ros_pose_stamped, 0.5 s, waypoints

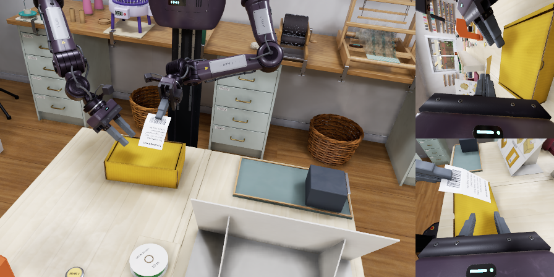R 576 -153 140, 20 72 -67, 97 -25 2, 42. L 525 -59 192, 90 -20 -38, -37 9 -93, 0. Base. Camera 1500 47 804, -82 4 -57, 0 100 8
right_pose: {position: {x: 0.5757, y: -0.1528, z: 0.1398}, orientation: {x: -0.720, y: -0.562, z: -0.328, w: 0.242}}
right_gripper: {position: 0.0418}
left_pose: {position: {x: 0.5252, y: -0.0589, z: 0.1924}, orientation: {x: -0.516, y: 0.650, z: -0.435, w: 0.350}}
left_gripper: {position: 0.0000}
base: {forward: 0.0000, left: 0.0000, turn_left: 0.000}

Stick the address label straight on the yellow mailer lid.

right_pose: {position: {x: 0.5762, y: -0.1523, z: 0.1397}, orientation: {x: -0.720, y: -0.562, z: -0.328, w: 0.241}}
left_pose: {position: {x: 0.5254, y: -0.0584, z: 0.1923}, orientation: {x: -0.516, y: 0.650, z: -0.435, w: 0.349}}
left_gripper: {position: 0.0005}
base: {forward: -0.0186, left: -0.0862, turn_left: 0.056}
